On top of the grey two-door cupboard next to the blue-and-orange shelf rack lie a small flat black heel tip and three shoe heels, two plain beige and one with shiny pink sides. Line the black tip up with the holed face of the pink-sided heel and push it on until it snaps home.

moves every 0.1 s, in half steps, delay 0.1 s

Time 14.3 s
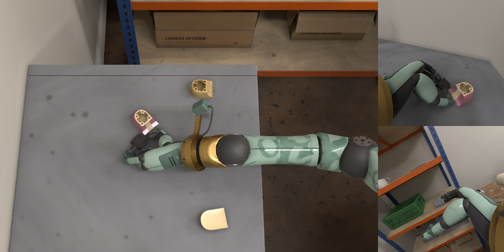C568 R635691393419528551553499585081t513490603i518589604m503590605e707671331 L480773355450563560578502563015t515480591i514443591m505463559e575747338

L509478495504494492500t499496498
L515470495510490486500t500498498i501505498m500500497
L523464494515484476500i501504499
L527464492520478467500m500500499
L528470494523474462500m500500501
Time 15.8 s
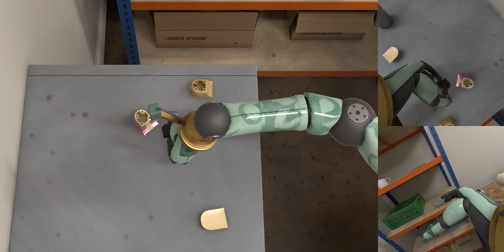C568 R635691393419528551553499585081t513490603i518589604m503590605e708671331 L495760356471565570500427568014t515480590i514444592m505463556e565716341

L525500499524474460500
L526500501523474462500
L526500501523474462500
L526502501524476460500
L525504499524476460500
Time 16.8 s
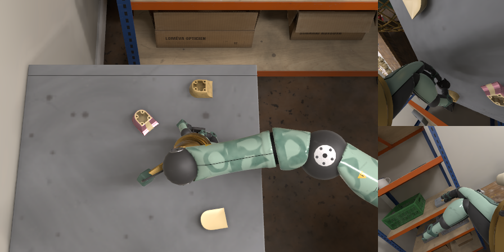C568 R634691393419528551553499585081t513490603i518589604m503590605e708671331 L507762358477549584421440513014t515480590i514444592m505463556e553713327

L525510499522474460500
L525510499521478465500
L521510499519482470500
L515514499512486479500t500499500
L510516499505492490500
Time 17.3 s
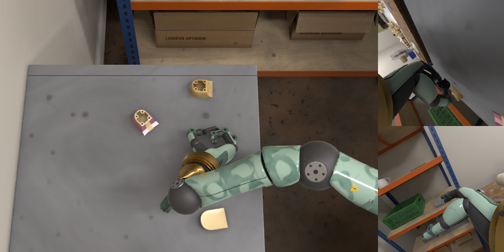C568 R635691393419528551553499585081t513490603i518589604m503590605e708671331 L512765359473540588406471484014t515480590i514444592m505463556e551715324

L508514497502498495500
L505510496
L505506496
hold
hold
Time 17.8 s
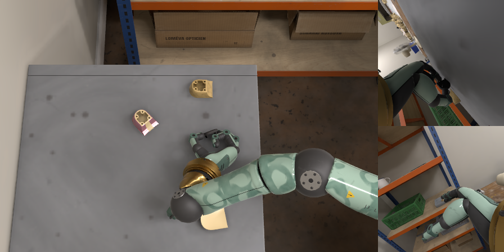C568 R634691393419528551553499585081t513490603i518589604m503590605e708671331 L513768359472539588405477480014t515480591i514444592m505463556e551718322

hold
hold
hold
L506498498
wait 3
Li501502499
L505500496t500500499i500501500
Lt500502500i500498500
Lt499503500i499497500
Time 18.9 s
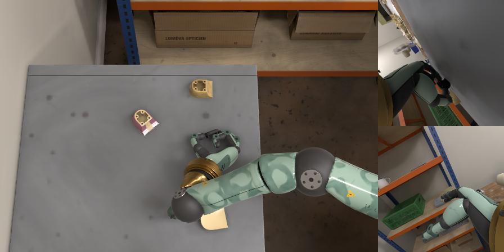C568 R635691393419528551553499585081t513490603i518589604m503590605e708671331 L514769359472539588405476480014t515480591i515444592m505463556e551718323

Lt499505501i499495500
L503496497t499509500i499490499m500500502
L503488497t498506500m500500504
L506480498m500500505
L506468500497500503500i500498500m500500504
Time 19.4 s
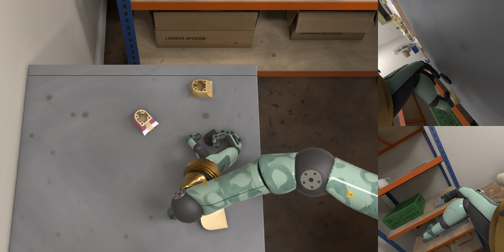C568 R634691393419528551553499585081t513490603i518589604m503590605e708671331 L513768359472539588405476480027t514488591i513434591m505463558e551717323

L506462500491504505500m500500503
L508468499479510514500e513466519
L510480499468514522500
L512486498460518525500
L512490498458520526500
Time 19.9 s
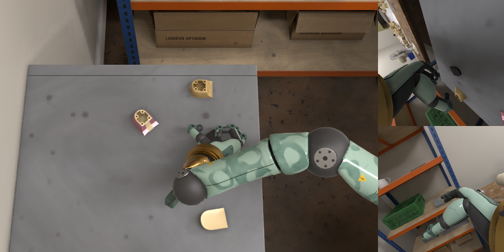C568 R635691393419528551553499585081t513490603i518589604m503590605e708671331 L514761359473550583407465491029t512489591i513432591m505463562e555709329

L510492499459518527500
L509494497459518527500
L511496496459520527500
L512496498459520527500t501500500
L512496498457518528500
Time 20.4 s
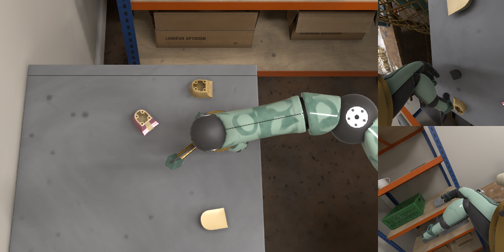C568 R635691393419528551553499585081t513490603i518589604m503590605e708671331 L516760358471572563420445526029t512489591i513432591m505463562e565707340

L511498496457518528500
L511500496458518526500
L509502497458518526500
L510502499459520527500
L512502498459520527500
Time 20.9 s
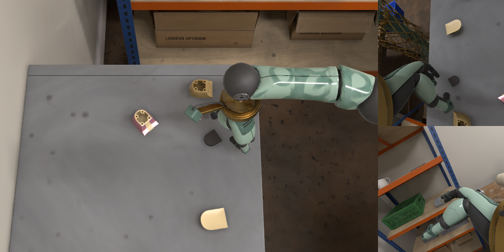C568 R635691393419528551553499585081t513490603i518589604m503590605e708671331 L518760357459584537443445561029t513489591i513432591m505463562e578712349

L511504496459518527500
L511504496459518527500
L511506496458518526500
L511508496458518526500
L509508497459518527500
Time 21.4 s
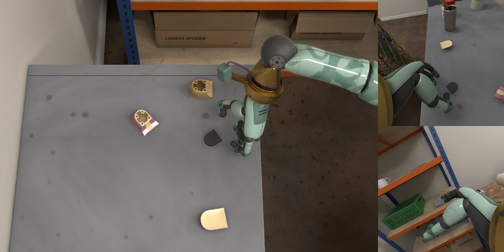C568 R635691393419528551553499585081t513490603i518589604m503590605e708671331 L520761357442581512468464588029t513489591i513432591m505463562e590723353

L509508497459518527500
L509510497462518524500
L509508495469514520500
L507506495478510514500
L505502496486506509500
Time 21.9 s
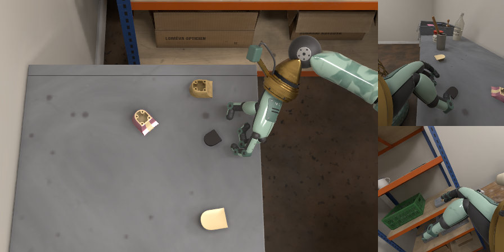C568 R635691393419528551553499585081t513490603i518589604m503590605e708671331 L522763356426567496489494599029t513489591i513432591m505463562e598736351

L505502496493504505500
hold
hold
hold
hold
hold
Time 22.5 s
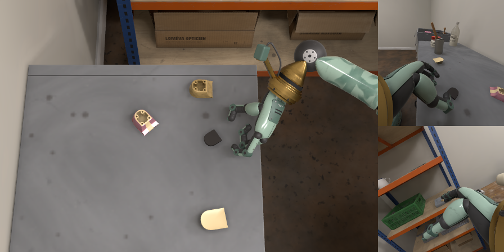C568 R635691393419528551553499585081t513490603i518589604m503590605e708671331 L522764356422563494493500600029t513489591i513432591m505463562e599739350

L500498494
hold
hold
hold
L495502498
L486508497
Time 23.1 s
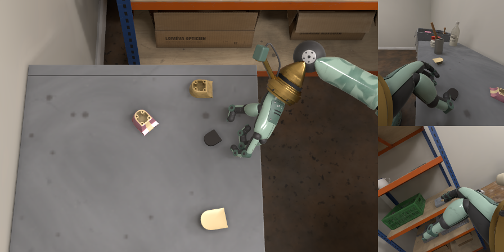C568 R635691393419528551553499585081t513490603i518589604m503590605e708671331 L521764355422563494493500600029t513489591i513432591m505463562e599739350

L475516496498502501500
L464522496
L464526496497502499500
L473528495
L490522491500502500500
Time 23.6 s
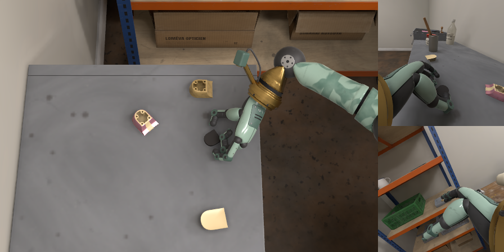C568 R634691393419528551553499585081t513490603i518589604m503590605e708671331 L513770355423563493494503600029t513489591i513432591m505463562e590739348

L506512487
L514504486
L514502485
L511500483t499500500
L508498482
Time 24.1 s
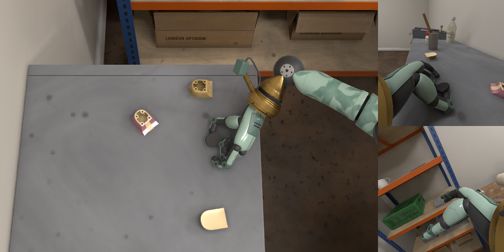C568 R635691393419528551553499585081t513490603i518589604m503590605e708671331 L514772352422563494494502600029t514489591i513432591m505463562e592742347

L507498483t498500499
L507498485t498500499
L507500489
hold
hold
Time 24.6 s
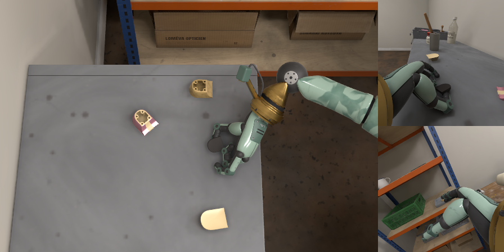C568 R635691393419528551553499585081t513490603i518589604m503590605e708671331 L515772350422563494494502600029t513489590i513432591m505463562e595743347

hold
L501500502500498500500t498500500
L500500506500494500500
L501500508500490500500
L500500511500490500500
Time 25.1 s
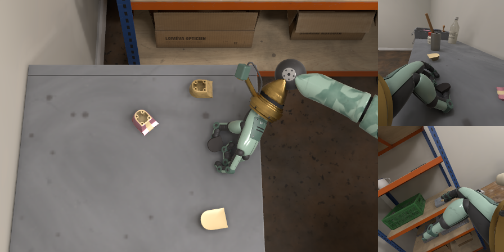C568 R635691393419528551553499585081t513490603i518589604m503590605e708671331 L515772351423563492491502600028t513488590i513432591m505463562e593742347

L500500511500490500500
L501500508500492500500
Lt499502500
L504500499500498500500
Lt498503500
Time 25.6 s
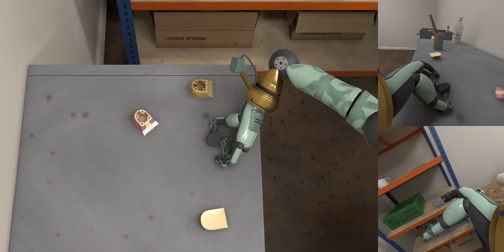C568 R635691393419528551553499585081t513490603i518589604m503590605e708671331 L514772353424563486484502599027t513488591i513432591m505463562e585739347

hold
L503500497501502502500
L503500497500508500500
L506500498500516500500
L510500499500526500500
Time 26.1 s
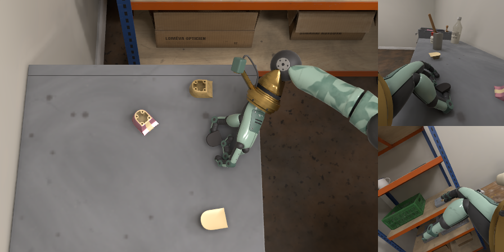C568 R634691393419528551553499585081t513490603i518589604m503590605e708671331 L514772353423563491490501599029t513489591i513432591m505463562e590741348

L513500500500532500500
L513498502498530501500
L512494504498526501500
L511490507500518500500t498501499
L510486509501510502500t500500499
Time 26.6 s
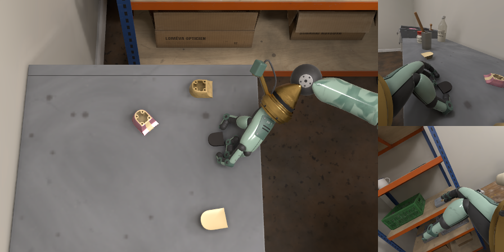C568 R635691393419528551553499585081t513490603i518589604m503590605e708671331 L517771355423563509513502599030t511490591i513432591m505463562e601744347

L510482511501506502500t502499500
L510482509
L512480504
L513480502
L513484500500500500500
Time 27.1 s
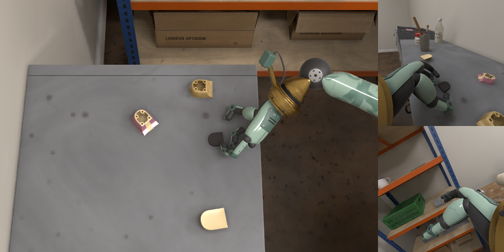C568 R635691393419528551553499585081t513490603i518589604m503590605e708671331 L520766358423563512517501599029t513489591i513432591m505463562e606742348

L512488498
hold
hold
hold
hold
L499502496500494500500t500497500i500503500
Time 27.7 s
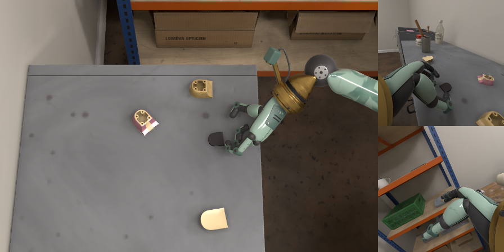C568 R634691393419528551553499585081t513490603i518589604m503590605e708671331 L521765358423563512517502599029t513489591i513432591m505463562e607742348

L494506494500488500500i500502500
L487512492502480499500t500495499i500504499m500500498
L480518492502472499500t500499500i500501500m500501500
L480520492503470501500t500498500i500503500
L484522491503474501500t500500501i500500501m500500501
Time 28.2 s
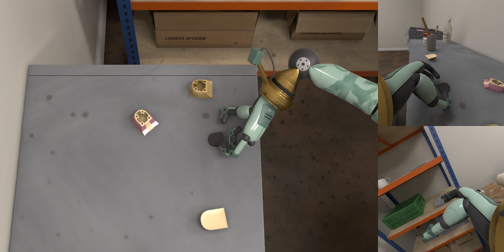C568 R635691393419528551553499585081t513490603i518589604m503590605e708671331 L517769357422563499499501600023t513486590i513436591m505464562e598741349

L493520492502484499500t500499500i500502500
L500516494t501500500i500499500
L504508494500498500500
hold
L503504497
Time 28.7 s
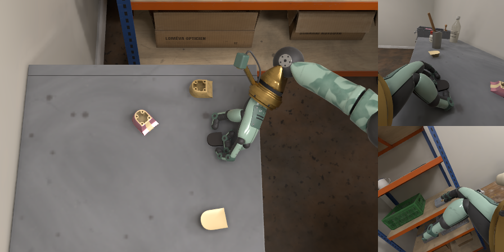C568 R635691393419527551553499585081t513490603i518589604m503590605e708671331 L515772356422562490488501599022t515485591i514437591m505463562e587739348

Lt498501500i499498501
Lt499496500i500503501
L501502497i500504501
L501500497502502499500i500504501
Lt499496500i500505500
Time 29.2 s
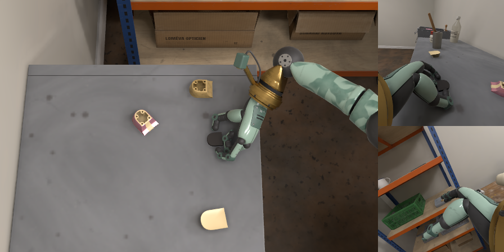C568 R635691393419528551553499585081t513490603i518589604m503590605e707671331 L515772356423563491488500599018t514482591i514440591m505463562e587739348

Li500505500
Lt500497500i501505500
L503500497t500497500i501505500
Lt499501500i500501500
Lt499499499i500502499m500500499
Lt499496498i500504497m500500497
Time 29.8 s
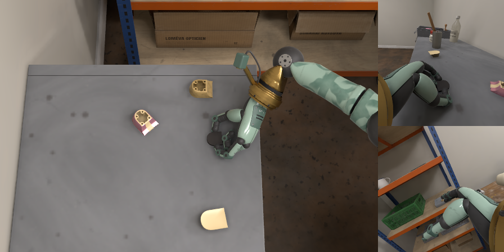C568 R635691393419528551553499585081t513490603i518589604m503590605e708671331 L515772356423563491488500599014t514480591i515444592m505463562e587739348

Lt500495498i501505497
Lt500494498i501506498m500500497
Li501507498m500500497
L503498497
L501492496m500500497
L499482496
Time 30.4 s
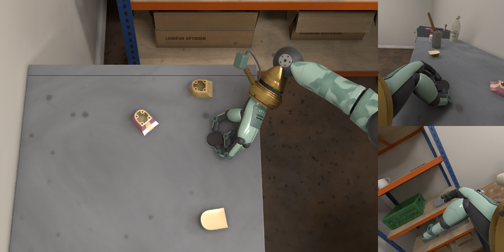C568 R635691393419528551553499585081t513490603i518589604m503590605e708671331 L515772356423563491489500599012t515479591i514444592m505463557e587739348

L497468497t500497499i501505498m500500498
L493460498500504500500t500499499i501504499m500500498
L486466497499514503500m500500499
L480478497499522504500t499498499
L473488497499530504500i500505498
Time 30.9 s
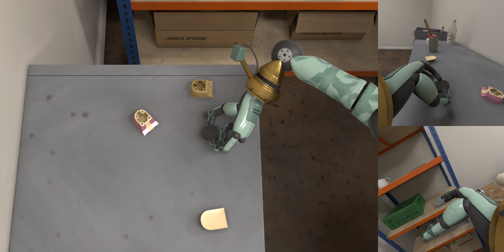C568 R635691393419528551553499585081t513490603i518589604m503590605e708671331 L511765356422562496496500600012t515479591i515444592m505463555e590737349

L470496498499536504500i500504498m500500501
L470500498499538504500
L470500498499538504500
L468500499499538504500e502518493
L467500497499536504500t500498499
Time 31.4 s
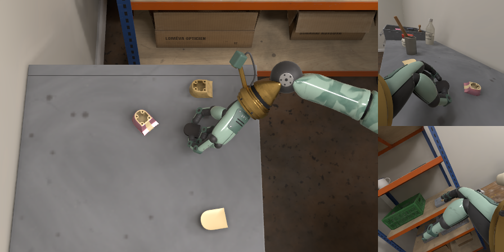C568 R635691393419528551553499585081t513490603i518589604m503590605e708671331 L502764358423560523529501596012t514479591i514444592m505463555e594742348

L467500497499536504500
L468500499499538504500
L470498500501536504500
L472498499501534504500t500497498
L475498496499528504500t500498499
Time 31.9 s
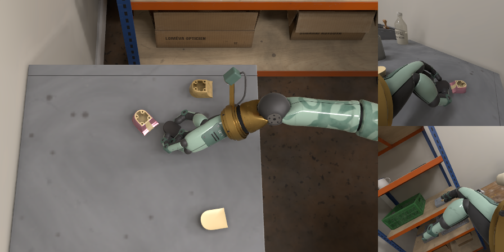C568 R634691393419528551553499585081t513490603i518589604m503590605e708671330 L494764359432557546557502582012t514479591i514445592m505463555e592740348

L481498494499522504500
L488498496501516502500
L493498498501510502500m500500501
hold
hold
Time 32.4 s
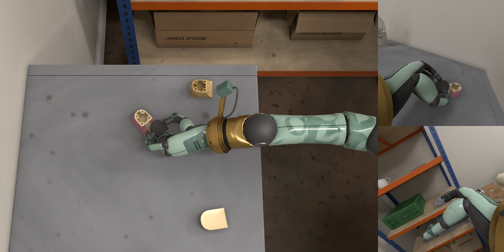C568 R634691393419528551553499585081t513490603i518589604m503590605e708671330 L488764359440556558571504570012t514479591i514445592m505463556e587744345

hold
hold
L496498501501502497500
L486498509500504494500
L474500518500504489500
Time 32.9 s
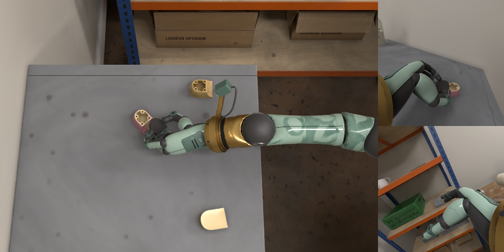C568 R635691393419528551553499585081t513490603i518589604m503590605e708671331 L487764361442557559573503569012t514479591i514445592m505463556e585742345

L468500524500506489500
L475504520499506492500t500498498
L487510511500504494500t500497498m500500499
L497510503t500498498
L501506497
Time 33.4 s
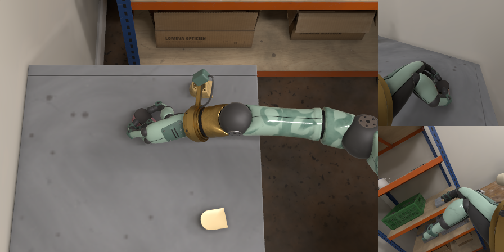C568 R634691393419528551553499585081t513490603i518589604m503590605e708671330 L481766366449561560575497566012t514479591i514444592m505463556e576738344

hold
hold
Lm500500501
hold
Lt500499499i501503499
Li500501500m500500499
